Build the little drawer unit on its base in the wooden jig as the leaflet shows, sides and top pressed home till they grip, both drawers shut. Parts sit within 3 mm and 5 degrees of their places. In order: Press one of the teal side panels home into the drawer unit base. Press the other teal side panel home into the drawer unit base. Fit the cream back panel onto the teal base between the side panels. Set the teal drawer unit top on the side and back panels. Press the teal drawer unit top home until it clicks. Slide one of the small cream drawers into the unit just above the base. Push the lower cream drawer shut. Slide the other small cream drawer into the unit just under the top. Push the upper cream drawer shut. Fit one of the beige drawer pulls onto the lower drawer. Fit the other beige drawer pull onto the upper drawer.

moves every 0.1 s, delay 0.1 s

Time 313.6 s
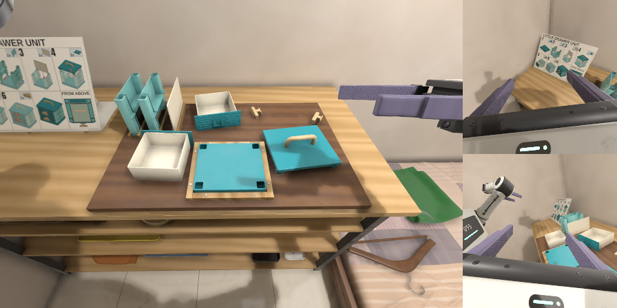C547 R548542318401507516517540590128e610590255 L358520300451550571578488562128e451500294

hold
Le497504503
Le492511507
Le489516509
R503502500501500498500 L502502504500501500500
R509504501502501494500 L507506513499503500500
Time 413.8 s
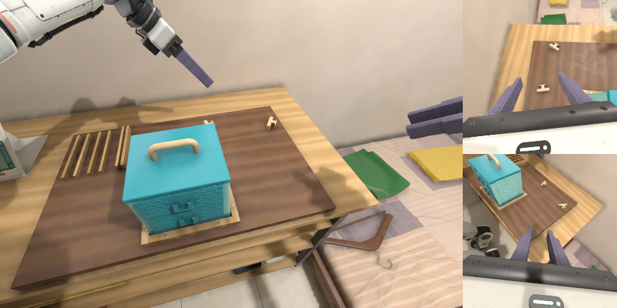C547 R580558321442571540556500583034e638526223 L482569388553581527545500411086e420523300

L499536500
L499546500
L499550500
L500548500
L500537500
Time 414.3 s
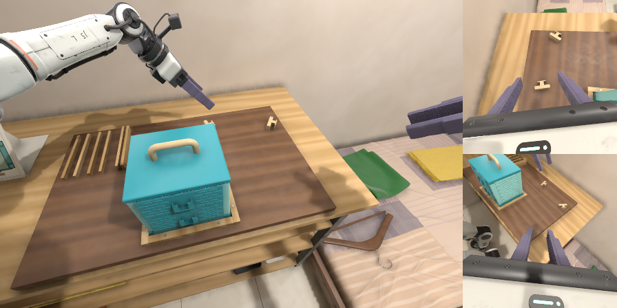C547 R580558321442571540556500583034e638526223 L482591388553581526545500411086e418535301

L500524499
L500512500
hold
L500500500
hold
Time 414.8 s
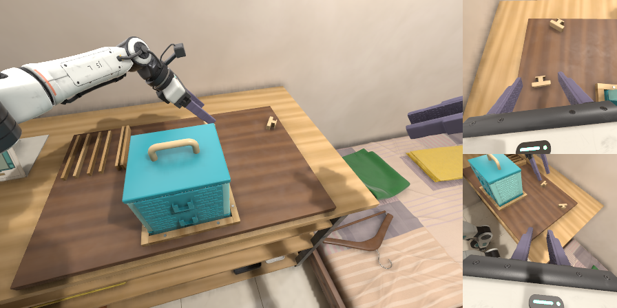C547 R580558321442571540556500583034e638526223 L482601388553581527545500411086e418539301

L500501500
L500507500
L500515500500500500491
L500522500
L500525500500500500488
L500522500
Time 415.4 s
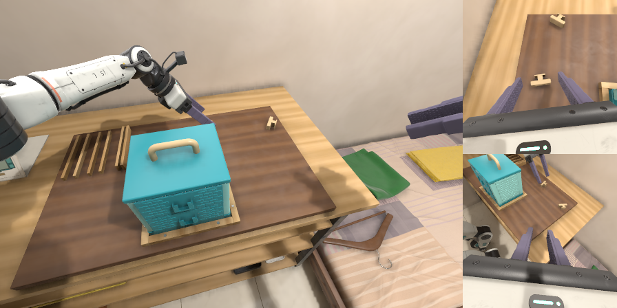C547 R580558321442571540556500583034e638526223 L482608388553581526545500411074e420544301

L499516500
L500509500
hold
hold
L500500500500500500470
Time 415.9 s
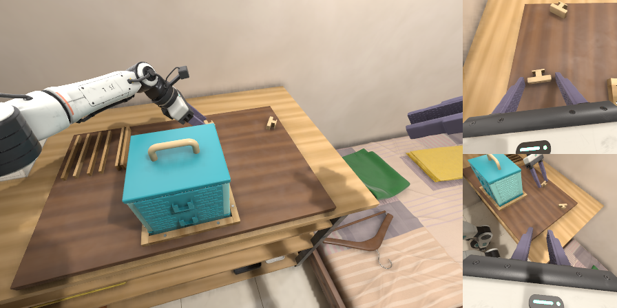C547 R580558321442571540556500583034e638526223 L482614388553581527545500411074e421546301

hold
hold
hold
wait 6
L499499499
hold
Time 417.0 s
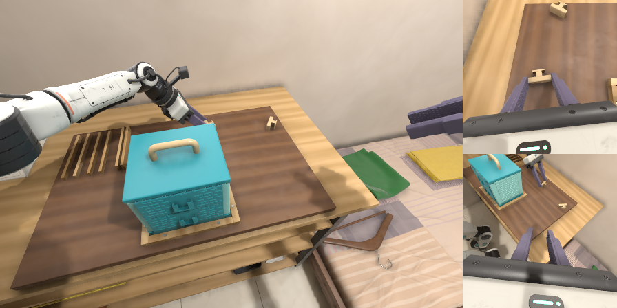C547 R580558321442571540556500583034e638526223 L482614388553581527545500411055e420546301

hold
hold
L500489500
L500476500
L500465500
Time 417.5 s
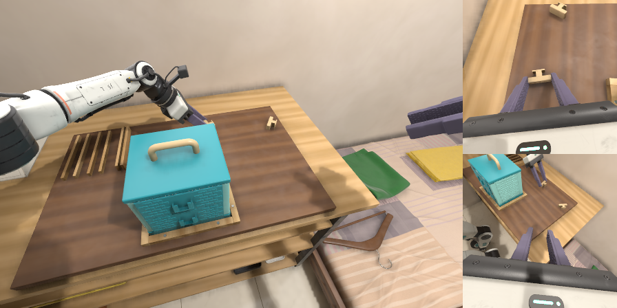C547 R580558321442571540556500583034e638526223 L481609388553581527545500411055e419543301

L500461500
L500465500
L500474500
L500486500
hold
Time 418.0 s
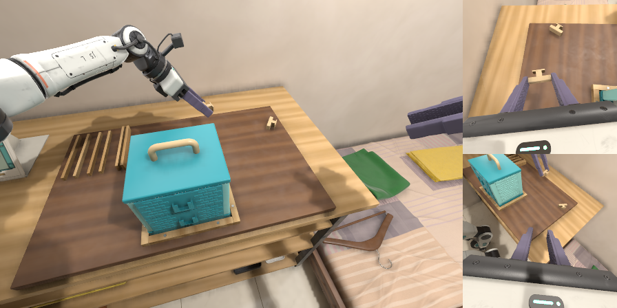C547 R580558321442571540556500583034e638526223 L481593388553581527545500411055e417535300

hold
L501500500
hold
hold
B498500504
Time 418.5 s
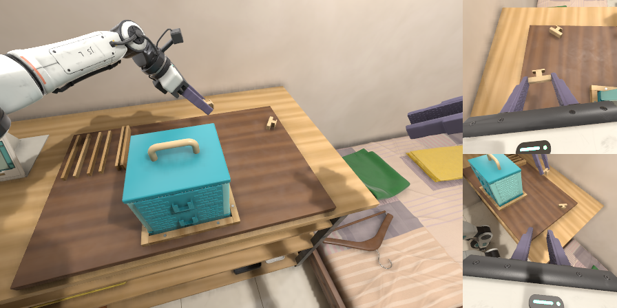C547 R580558321442571540556500583034e638526223 L482593388553581527545500411055e417535300

B493500514
B487500529
R499499499 L498499499 B480499544
R498499500 B475499555
L498499499 B472498563
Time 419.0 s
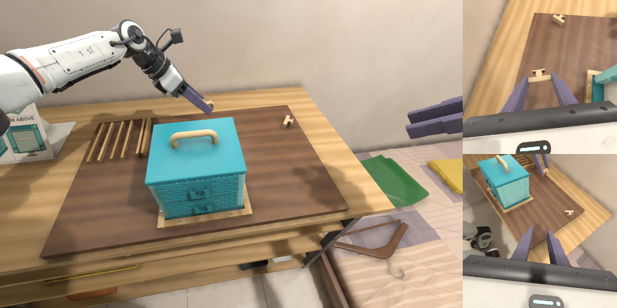C547 R580558321442571540556500583034e638526223 L481593388553581527545500411055e417535300

B470498568
B470498569
R500500500 B471498565
B474499558
B478499548
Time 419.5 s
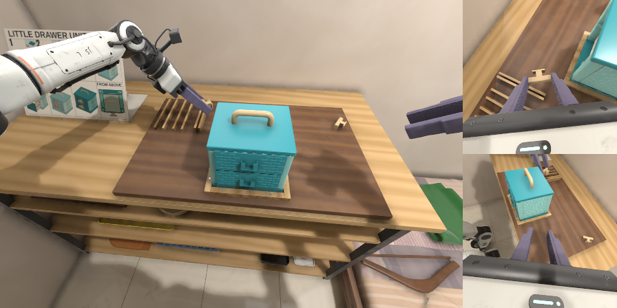C547 R580558321442571540556500583034e638527224 L481593388553580527545500411055e417535300

L501501501499500501500 B484499536
R501500500 B491500522
L502500500
R501500500 L502500501
L501500501
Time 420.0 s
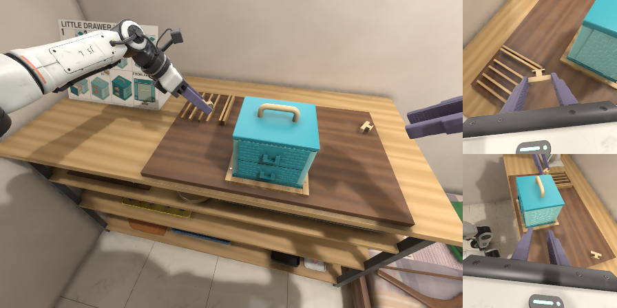C547 R580558321442571540556500583034e638526223 L482593388552581526545500411055e418535301

hold
R500500500
hold
hold
L500498490
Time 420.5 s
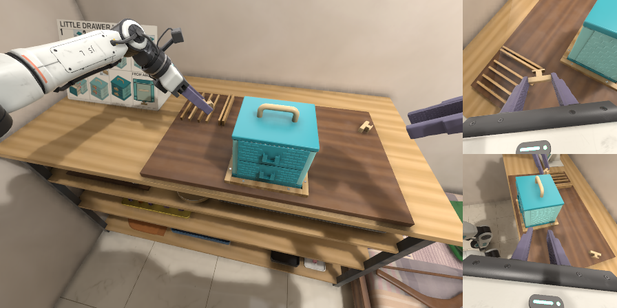C547 R580558321442571540556500583034e638526223 L481593388552581526545500411055e418535301

L500497478501499499500
L499495466501497498500
L500494457501497497500
L502493450501497497500
L503493446500497497500
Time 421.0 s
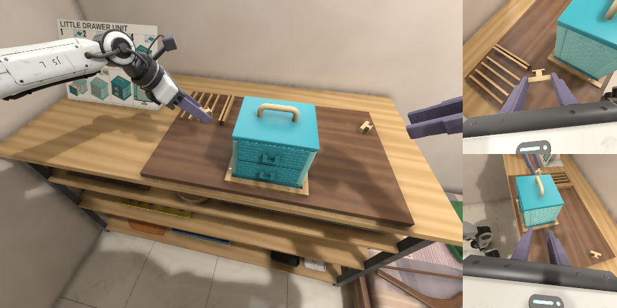C547 R580558321442571540556500583034e638526223 L482590368553578532550501413055e397530290

L505493445500495498500
L508493445500493499500
L512493446499491500500e488479484
L516494448498489500500
L519495449498486501500
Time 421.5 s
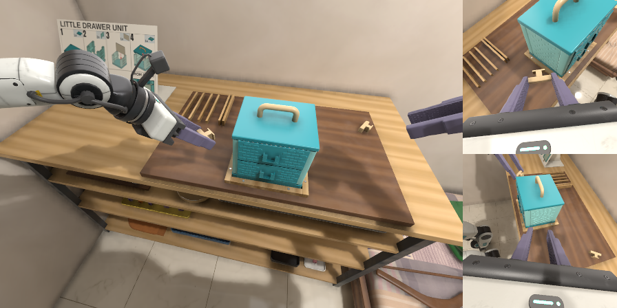C547 R580558321442571540556500583034e638526223 L487586338549577540563500422055e387520280

L523495452498484502500
L530499459497481502500
L538505468497478502500
L544511481498476501500e582490541
L547515493499476500500e590498533
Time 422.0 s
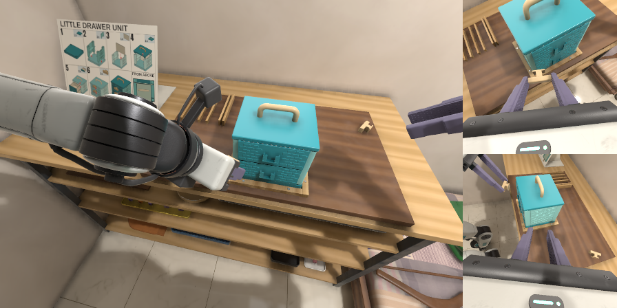C547 R580558321442571540556500583034e638526223 L505587318529580552587501451055e414513296

L544516501499479500500e581507521
L538516503499483500500e565512511
L526515506500489499500e543511504
L515514509500494499500
L506509508
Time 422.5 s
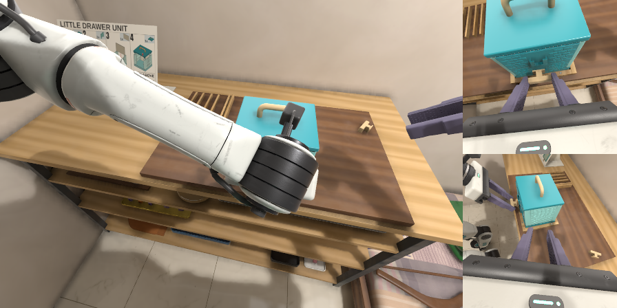C547 R580558321442571540556500583034e638526223 L522596321512581558598501478055e445518302

hold
hold
L500500500
hold
L500503502501500500500
L501507504501500499500
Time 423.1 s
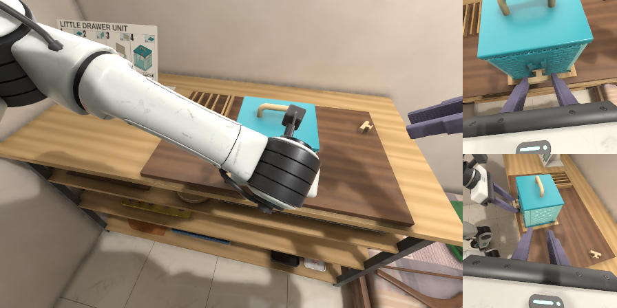C547 R580558321442571540556500583034e638526223 L523597322513581558598500478055e445519302

L501509503
L500509501
L500511500
L500513500
L500509499
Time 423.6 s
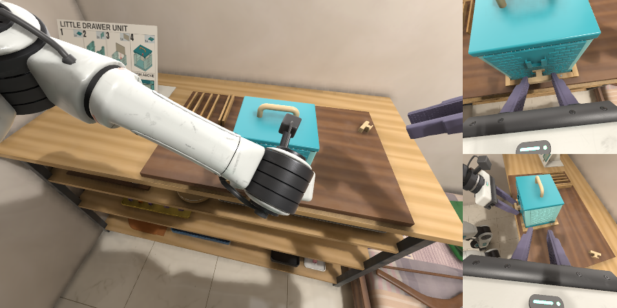C547 R580558321442571540556500583034e638526223 L523602323513580558598500478055e446523303

hold
hold
R509506503499501499500 L500502499499500500519
R519512507498503497500
R530519511496505495500
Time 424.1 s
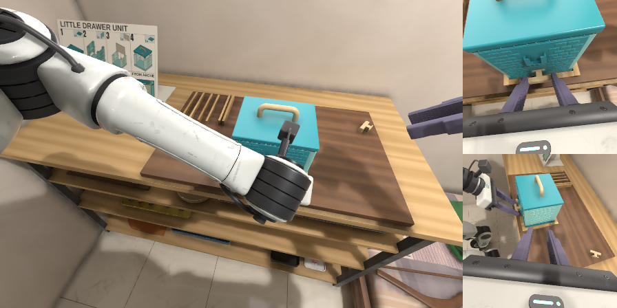C547 R585560322444573540558500581034e638526223 L523603323514580559598499478055e446523303

R540525514494507493503
R546528515494508492500
R548529516494509491527 L499499499
R549530516493509491500 L497495491500501500500
R549530516492509492540 L494490483500503500500
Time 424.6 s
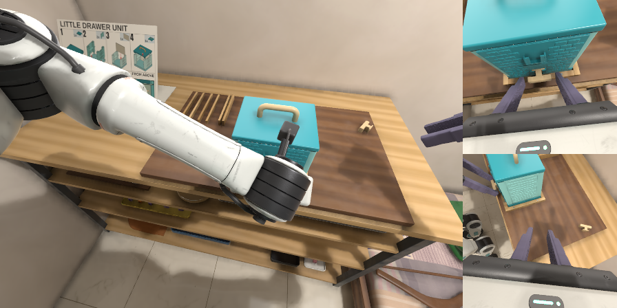C547 R607574330459583538568500573055e639534232 L523603322514580558598499478074e446523303

R549530516492509492500 L488481482498509501500
R549530516492509492504 L481472486495515502500
R548529516492509492500 L470467492494518502500e441474487
R548529515492508492500 L462465497494518502500
R546527515493508493500 L455469504496512502500
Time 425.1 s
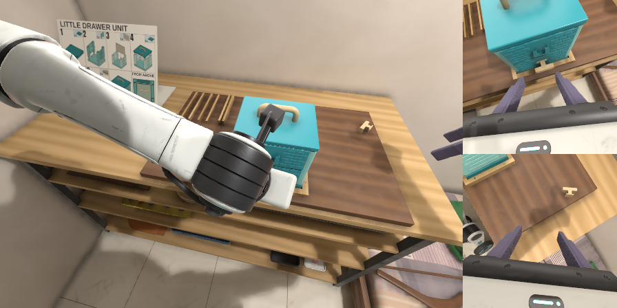C547 R634591338476593529579502561086e635548249 L511590315524584548590500456074e420512297

R542525514493508494500 L450475509497507502500
R532519511494506495500 L447478511498505502500
R521512507496504495500 L446480511499504501500e443503461
R512505504 L446481508500504500500e445508456
L446482505502506499500e448515450
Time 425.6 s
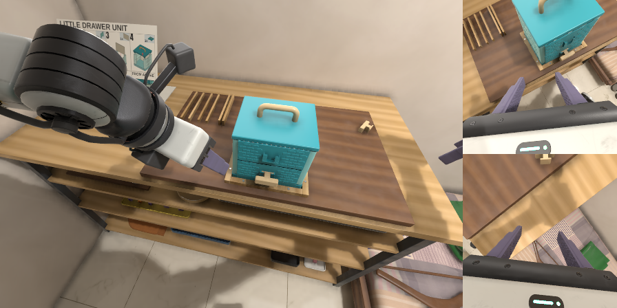C547 R651601343486597520585502552086e629550263 L483576320529586542583500444074e387513277

L446483503504508498500
L445485501505508497500
L445485499505509496500
L446485499505510496500
L446485499505510496500
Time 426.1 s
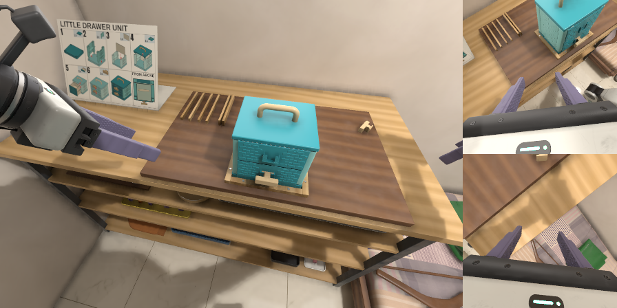C547 R652601343487597521586500552086e629550263 L453567320541580544573500432074e365529243

L446485499504509495500
L448485498504509495500
L453487498504509496500
R500500500 L464490499503507497500
L476493500502504498500
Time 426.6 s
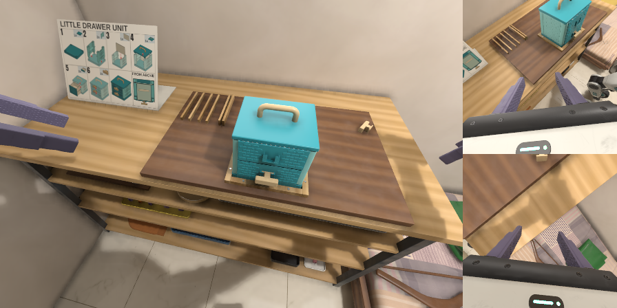C547 R652601343487597521586500552086e629550263 L425559319556572542560500420074e363537225

L488497500501502500500
L496499500
hold
hold
hold
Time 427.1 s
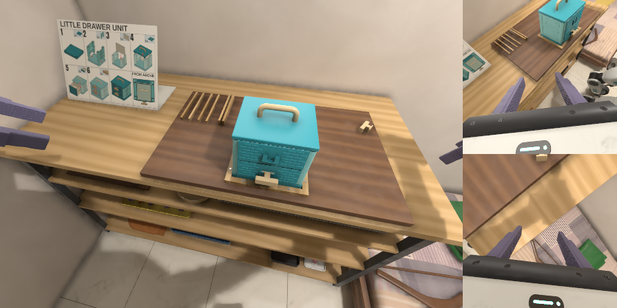C547 R652601343487597521586500552086e629550263 L420558319558571541558500418074e363537224

hold
hold
L500501501
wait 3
B502500505
B508500518
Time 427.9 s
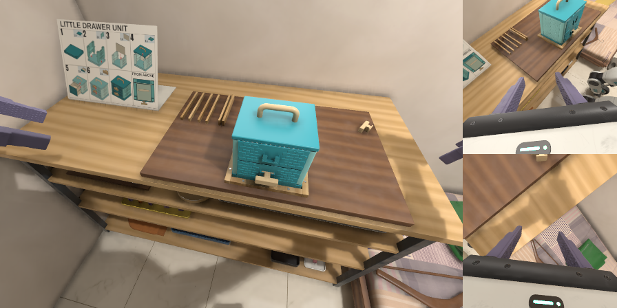C547 R652601343487597521586500552086e629550263 L420558320558571541558500418074e363537224

R499500501 B516500536
R498501502 L499501501 B522501550
R498501502 B524502556
B522501553
R500499500 B517500542
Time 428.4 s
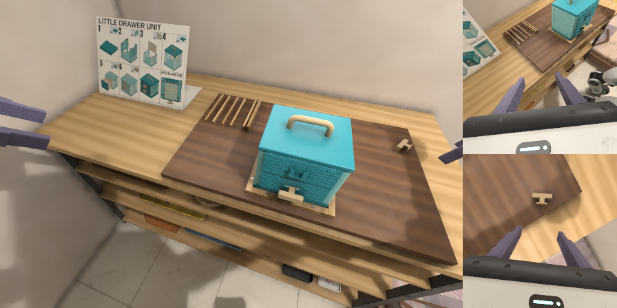C547 R651602344487597521585500552086e628550266 L420558319558571541558500418074e363537222

B510500524
R502500498
L501499500
hold
R500500500
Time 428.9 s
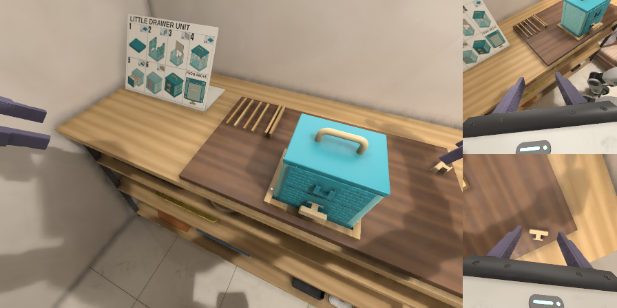C547 R652601344487597521586500552086e629550263 L420558320558571541558500418074e363537225

hold
hold
hold
R500508500
R499516500500500500492
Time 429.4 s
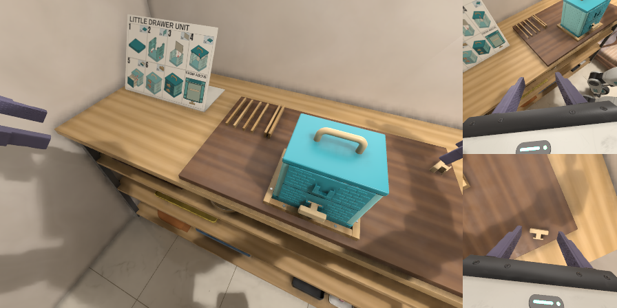C547 R652603343487597521586500552086e629550262 L420558320558571541558500418074e363537224

R499523500
R500526501500500500488
R499523501
R499517500
R500509500
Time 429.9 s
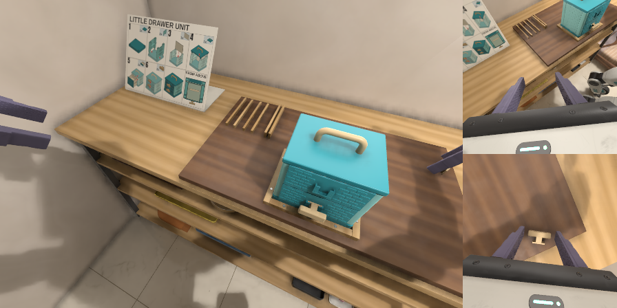C547 R651615344487597521586501552074e628554262 L420558320558571541558500418074e363537224

R500503500
hold
R500499500501501500470
hold
R500500500500500500500
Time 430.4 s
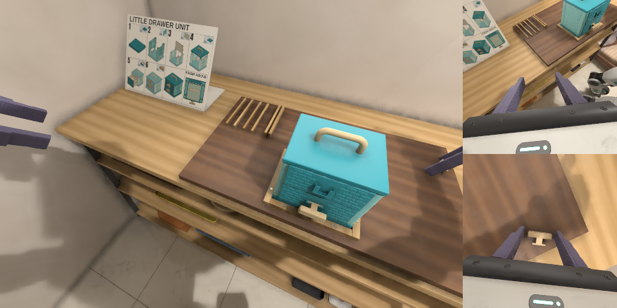C547 R651615344487597522586500551074e629555261 L420558320558571541558500418074e363537224

hold
hold
hold
hold
hold
